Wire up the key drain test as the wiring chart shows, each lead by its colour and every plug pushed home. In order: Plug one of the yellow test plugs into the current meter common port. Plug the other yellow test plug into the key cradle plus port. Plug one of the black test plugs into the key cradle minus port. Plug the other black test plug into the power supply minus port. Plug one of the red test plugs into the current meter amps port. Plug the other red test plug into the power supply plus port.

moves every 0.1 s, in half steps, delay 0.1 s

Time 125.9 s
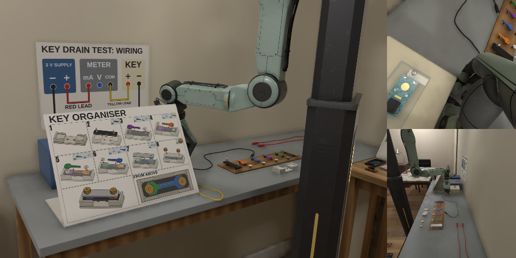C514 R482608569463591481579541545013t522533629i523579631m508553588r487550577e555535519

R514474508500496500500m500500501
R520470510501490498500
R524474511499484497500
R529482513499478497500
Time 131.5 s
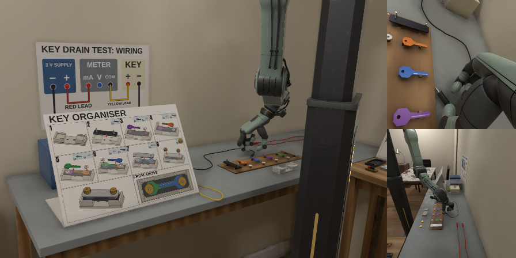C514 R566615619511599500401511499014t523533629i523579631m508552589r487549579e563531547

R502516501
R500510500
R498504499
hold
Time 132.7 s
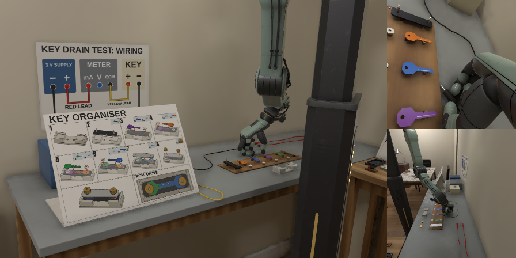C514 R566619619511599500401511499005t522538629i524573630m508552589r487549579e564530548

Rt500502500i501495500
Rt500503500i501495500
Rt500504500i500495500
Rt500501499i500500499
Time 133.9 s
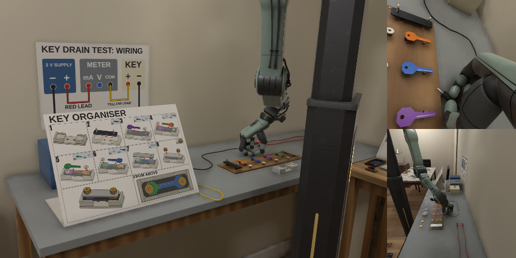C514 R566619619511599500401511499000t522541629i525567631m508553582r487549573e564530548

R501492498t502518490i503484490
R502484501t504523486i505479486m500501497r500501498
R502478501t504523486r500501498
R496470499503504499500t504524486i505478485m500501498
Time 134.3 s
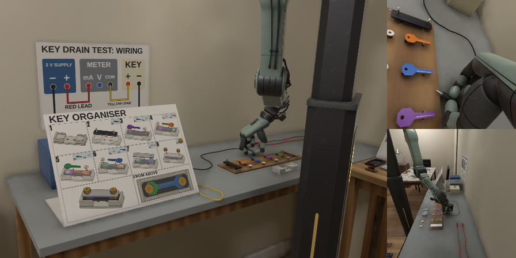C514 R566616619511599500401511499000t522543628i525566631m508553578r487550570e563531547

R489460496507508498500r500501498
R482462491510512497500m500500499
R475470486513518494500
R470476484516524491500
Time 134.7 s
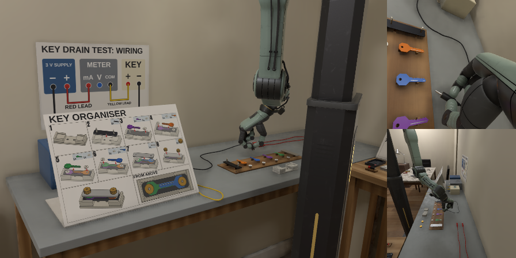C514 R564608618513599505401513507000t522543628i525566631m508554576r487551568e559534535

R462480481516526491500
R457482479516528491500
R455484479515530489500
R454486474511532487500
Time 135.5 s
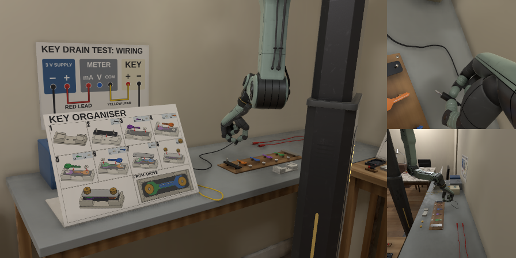C514 R545600607534593509419525553000t522543628i525566631m508554576r487551567e555534503

R447484465493532495500
R446484462493532497500
R446484461490532498500
R445484460487534500500
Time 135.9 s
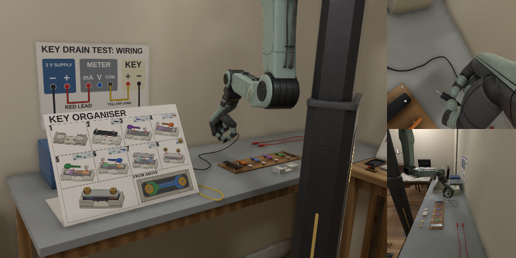C514 R533596598539592495436531570000t522543628i525566631m508554576r487551567e560533502

R443484459487534501500t504522487i505477483
R443484457487534501500
R443484457484534503500
R442486457484532503500
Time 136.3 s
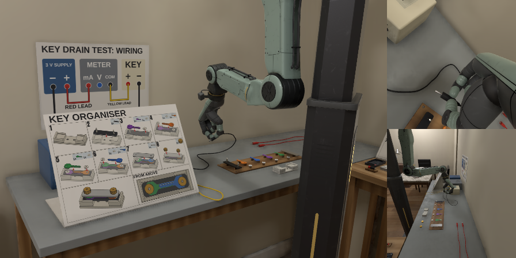C514 R521592588536591477456538581000t522543628i525566631m508554576r487551567e562534507

R440488456484532503500
R440488456485534505500
R440490454485534505500
R440490456486534503500
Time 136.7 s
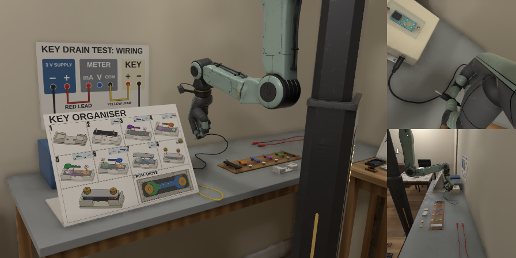C514 R505589576524588458479547586000t522543628i525566631m508554576r487551567e560534513

R438492455486534503500
R437494453486534503500
R435494450488536504500
R433494451488536504500
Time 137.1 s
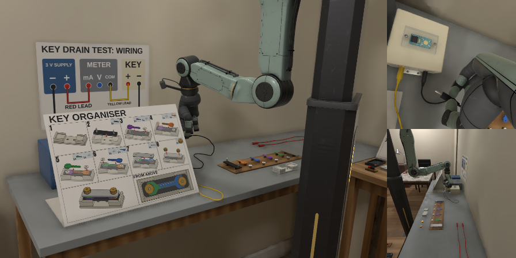C514 R493587566512584448499553585000t522543628i525566631m508554576r487551567e556535518

R430498448489534502500
R428498447489534500500
R427500445489534500500
R423502443490534498500
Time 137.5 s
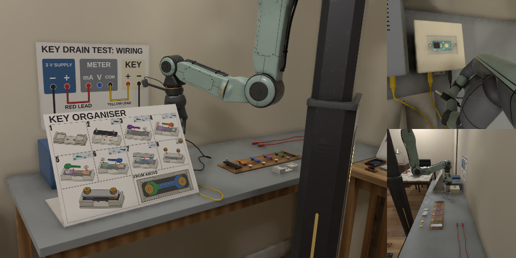C514 R476587554496581441521558579000t522543628i525566631m508554576r487551567e550535522

R422504441489534496500
R422504441489534494500
R425506444491532495500
R428508447491528495500
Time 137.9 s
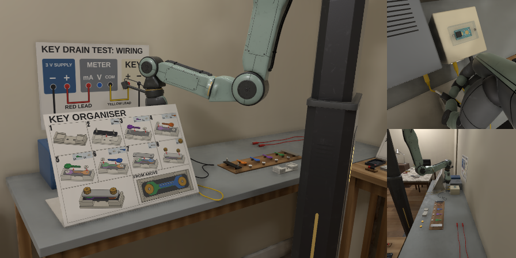C514 R459588541484578439542561567000t522543628i525566631m508554576r487551567e538534525

R428510447491528495500
R426512446491528495500
R422514445492528493500
R419518444493528495500
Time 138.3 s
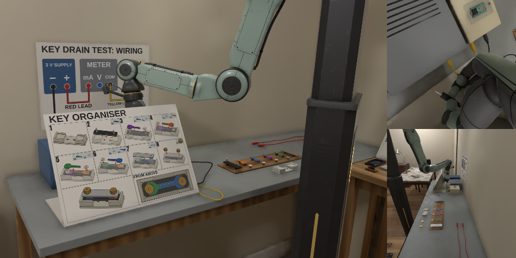C514 R442590528475576440559561553000t522543628i525566631m508554576r487551567e524530526

R416522445496528499500
R417528447502528501500
R420532453507526503500
R426534457511524506500
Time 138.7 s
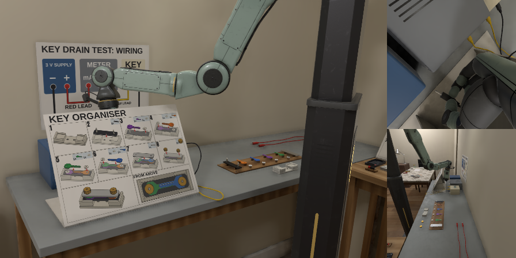C514 R424596516464576446570560539000t522543628i525566631m508554576r487551567e509524523

R435536467514520509500
R447534476515516510500
R459530484516512508500
R467526490514510508500
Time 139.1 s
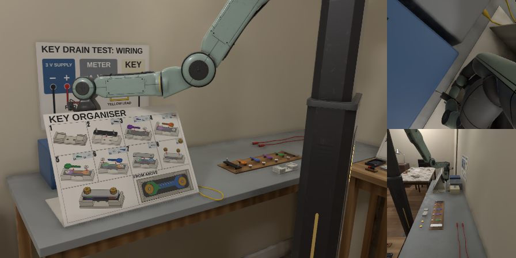C514 R409605509453580462572560536000t522543628i525566631m508554576r487551567e499519518

R474520495511508506500
R482516497509504505500
Rt504522488i505477482
hold
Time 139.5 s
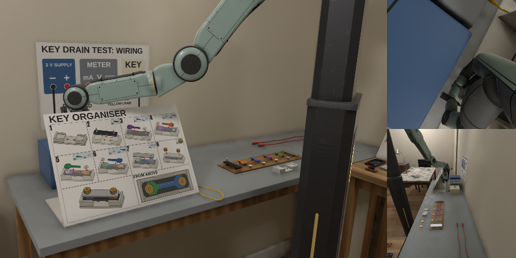C514 R405609508449580469571560538000t522543628i525566631m508554576r487551567e495517516

hold
hold
hold
hold
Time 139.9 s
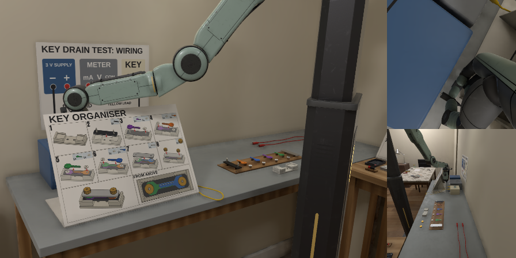C514 R405609509449580469571560538000t522543628i525566631m508554576r487551567e496517516

hold
R497504501501502498500
R493508502503504499500
R493506502
hold
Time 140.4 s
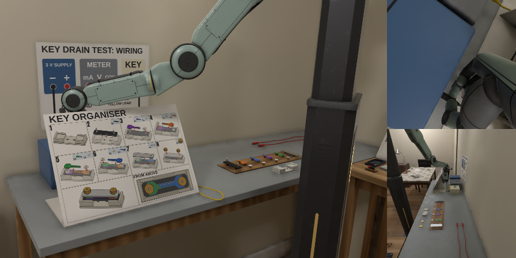C514 R404610509448581471572559537000t522543628i525566631m508554576r487551567e493515516

Rt504524486i505477484
hold
hold
R499498504
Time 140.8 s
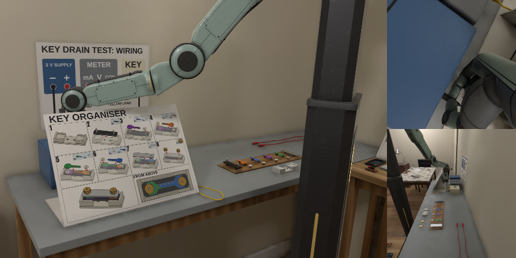C514 R404610509448581471572559537000t522543629i525566632m508554576r487551567e493515516

R497494507502498501500
R496492509
R496496509502500501500
R496498509
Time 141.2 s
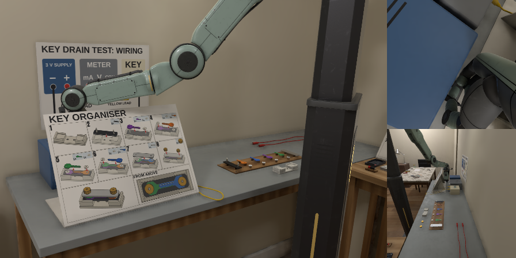C514 R403609511448581472571559538000t522543629i525566632m508554576r487551567e493515516

R495500509
R494502511
R496502511
hold
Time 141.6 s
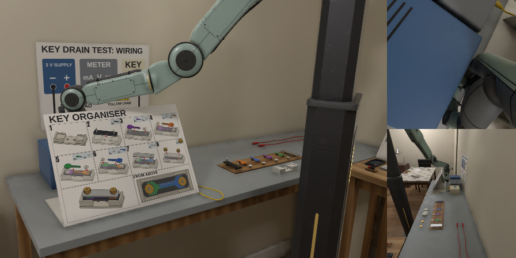C514 R402609513448581472571559539000t521543629i525566632m508554576r487551567e492514517

R498500506500500500500
R499500504
hold
hold
hold
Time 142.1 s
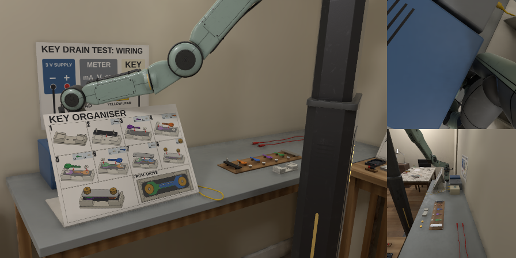C514 R402609513448581472571559539000t521543629i525566632m508554576r487551567e492514517

R495500507
R493500512
R491500514
R490500515
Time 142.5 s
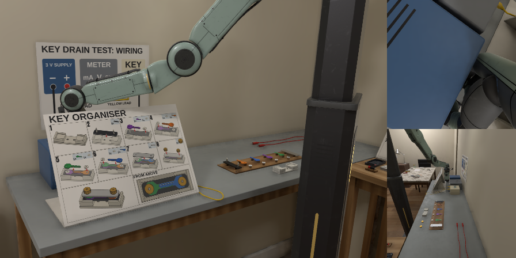C514 R402609513449581472571559539000t520543628i525566632m508554576r487551567e491513517

R489498517
R489498517
R490498515
R490498515
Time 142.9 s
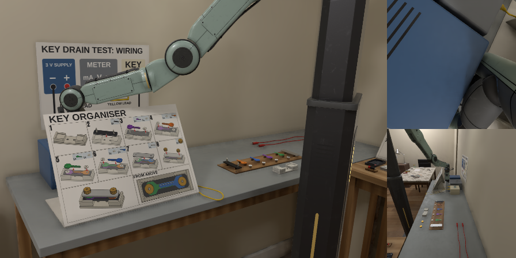C514 R401610514449581472571559539000t519543629i525566632m508554576r487551567e490512517

hold
hold
R495498507
R500498500
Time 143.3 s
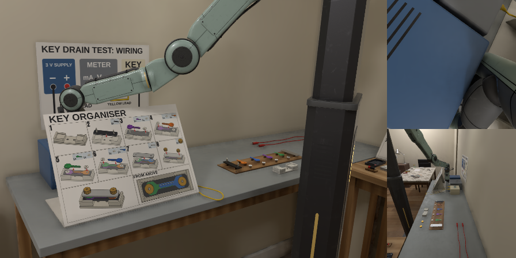C514 R401610514448581472571559539000t519544628i525566632m508554576r487551567e490513517

R503498497
R503498497
hold
R503500499
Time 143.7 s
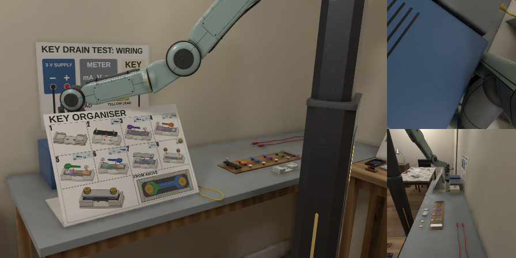C514 R401609514448581472571559538000t520543629i525566632m508554576r487551567e491513517

R503500499
hold
hold
hold
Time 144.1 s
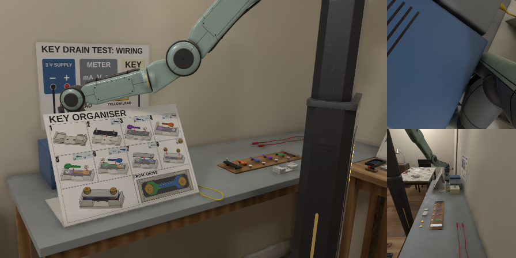C514 R401609514448581472571559539000t521543629i525565632m508554576r487551567e491513517

R502500501t502513494i502487493
R501500503t499500500i500499500
Rt500499500i500501500
hold
Rt501499499i500501499
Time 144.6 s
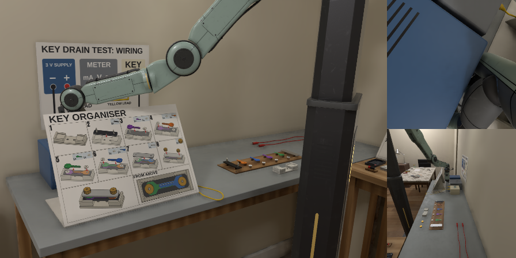C514 R401609514448581472571559539000t520541629i524567632m508554576r487551567e491513517

Ri500501500
Rt501495500i500505500m500500501r500500501
Rt501492500i499511499m500499506r500498506
Rt501494500i499509499m500500507r500499506
Rt501498500i499505499m500500507r500499506
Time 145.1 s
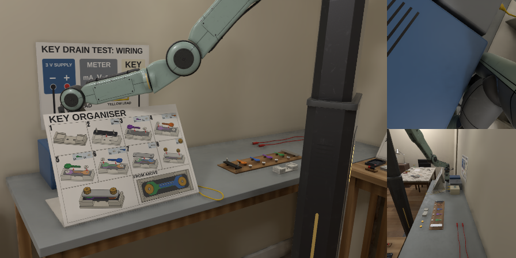C514 R401609514448581472571559539011t522535628i524576631m508553581r487550572e491513517

Rt501501500m500500507r500499506
R502496501t500502500m500499506r500499506
R505492504t500501500m500500503r500499504
R509488505i500499500m500500502
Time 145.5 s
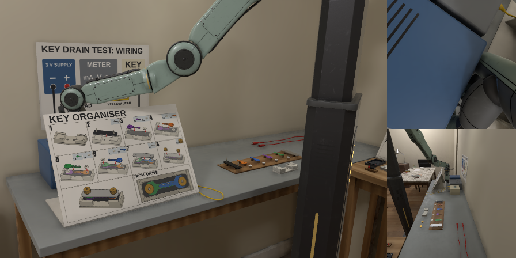C514 R402609514448581472571559539010t522536628i523577631m508552588r487549579e492514517

R512482509
R516474508498500499500
R522468504493498495500r500500501
R530468505489498494500
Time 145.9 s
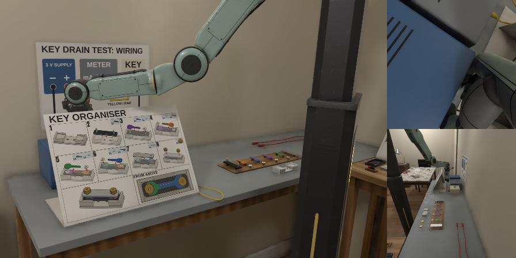C514 R406603516450581470572559538009t522536629i523576631m508552589r487549579e498518519

R540474509488498493500
R550480515486496492500
R562480521486494492500
R573478532488492491500
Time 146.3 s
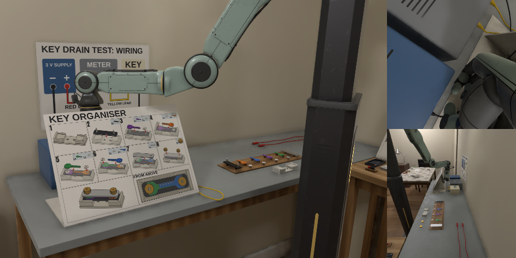C514 R417597519455580461574558534009t522536629i523576631m508552589r487549580e507524522

R581478539490490492500
R583480546491488495500
R583482553497486497500
R579484558501484498500
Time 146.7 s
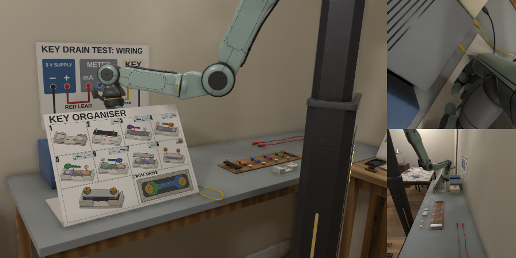C514 R435592529462579453573557537009t522536629i523576631m508552589r487549580e522530525

R573486555502484501500
R571486557506484502500
R570486558507484503500
R569488560507484503500
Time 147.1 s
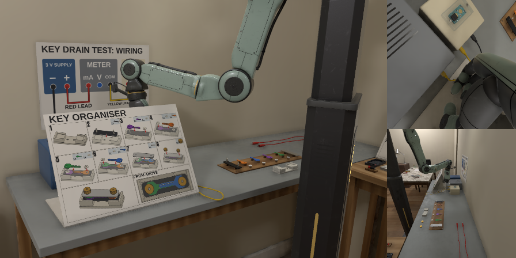C514 R452589541466580451566557548009t522536629i523576631m508552589r487549580e535533526

R572488564509482504500
R575490569511480504500
R575490569511480504500
R575492569509480504500
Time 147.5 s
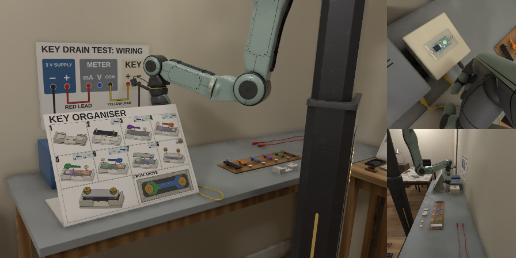C514 R468586556470582452556556561009t522536629i523576631m508552589r487549580e547535523

R576494569509480504500
R577496568512480502500
R575498567513480500500
R577500568513480500500
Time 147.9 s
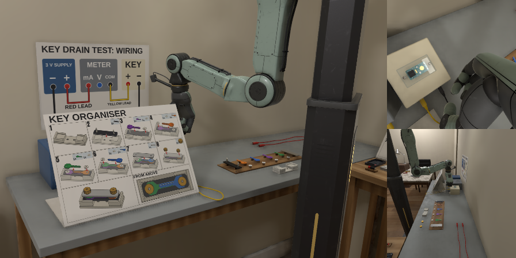C514 R485585571475585453544553572009t522536629i523576631m508552589r487549580e554535519

R578502566513478499500
R577504568514478497500
R578506566514478497500
R576508565514478497500
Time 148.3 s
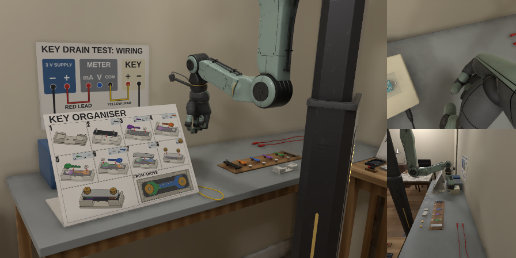C514 R503586586483589457531546583009t522536629i523576631m508552589r487549580e557535515

R576510565514478497500
R578510566515478495500
R578510566515478495500
R578512566517478496500
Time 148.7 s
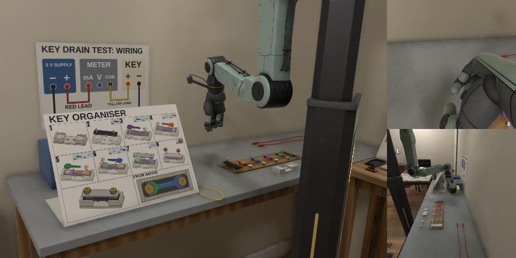C514 R520588601492593463517537591009t522536629i523576631m508552589r487549580e556535514

R577514568516478497500
R575512567516478497500
R575512567516478497500
R576514569515478499500
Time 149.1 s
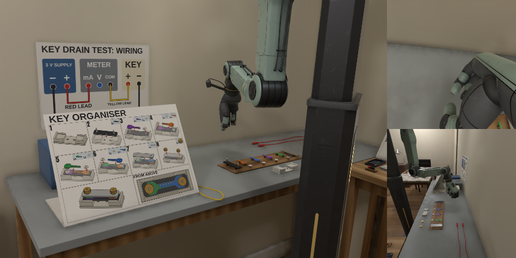C514 R538591616498596473501527596009t522536629i523576631m508552589r487549580e554535517

R576514569517478500500
R575514567517478500500
R575516567517478500500
R577518568516478502500
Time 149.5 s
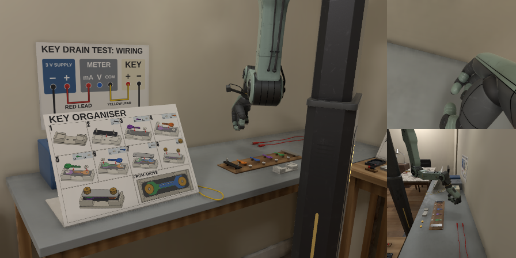C514 R554594631500599483484516597009t522536629i523576631m508552589r487549580e554535527

R578520566516478502500
R578520566516480502500
R579522564518480503500
R575522561518478503500
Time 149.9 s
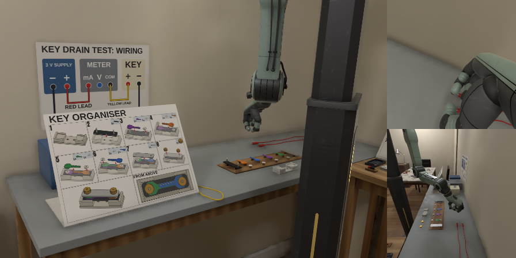C514 R572599646499600495467504594009t522536629i523576631m508552589r487549580e561533541

R571524555516480504500
R565526550514482503500
R555526542512486502500
R547526535509488504500
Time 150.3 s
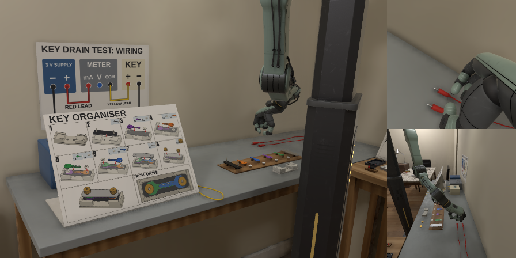C514 R586605658496600505454494589009t522536629i523576631m508552589r487549580e571527555

R534528523507490503500
R522528515506494500500
R511518506
R501504503502500501500
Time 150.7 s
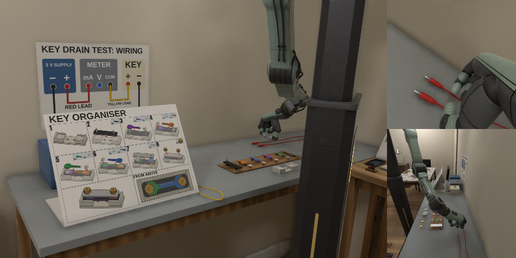C514 R591610662494599509449490586009t522536629i523576631m508552589r487549580e577522564

hold
R500498500
hold
hold
